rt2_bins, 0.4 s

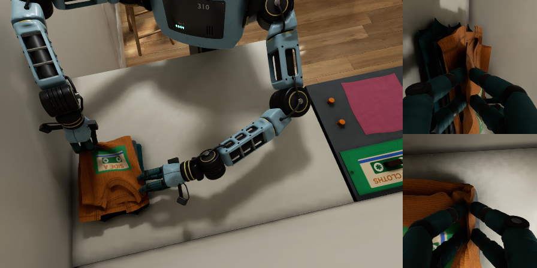R 573 -233 81, 24 -9 -97, -87 -47 -17, 0, tips 19 -9 132, 19 7 133, -19 7 133, -19 -8 133. L 639 -14 75, 46 -85 -26, 13 -22 97, 0, tips 19 5 132, 19 -11 133, -19 -10 132, -19 6 133. Base. Camera 675 207 754, -33 -13 -93, -28 96 -4

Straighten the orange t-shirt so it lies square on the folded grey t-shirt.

0 125 126 124 127 134 128 255 128 128 128 128 128 128 128 128 128 128 128 128 128 128 128 128 128 128 255 128 128 128 128 128 128 128 128 128 128 128 128 128 128 128
